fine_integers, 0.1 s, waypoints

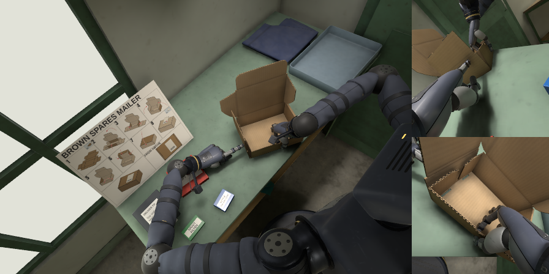R 406 -35 828, -24 1 -97, 97 -4 -24, 38, tips 16 40 123, 22 55 124, 4 131 118, -12 50 121, -28 50 109. L 470 185 793, 3 -47 -88, -5 88 -47, 0, tips 26 -84 87, 27 -149 89, 5 -40 64, -10 -38 59, -21 -38 54. Camera 69 321 1712, 51 -11 -86, -43 -89 -14
40568,-3496,82849,-21344,-20522,2458,3787,1588,4015,12348,2161,5468,12447,355,13135,11793,-1237,5008,12072,-2791,4995,10945,47010,18475,79270,-938,30296,-7618,0,2628,-8390,8724,2658,-14929,8920,507,-4021,6394,-955,-3772,5866,-2118,-3776,5442

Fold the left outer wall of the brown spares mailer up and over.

40250,-3586,81987,-21080,-20333,2813,2356,1625,5373,11878,2026,4636,12176,352,12510,12096,-1186,4901,11989,-2783,4991,10946,47119,18472,79204,-1102,30267,-7580,0,2640,-8335,8761,2542,-15281,8288,518,-4086,6480,-966,-3772,5843,-2059,-3752,5511
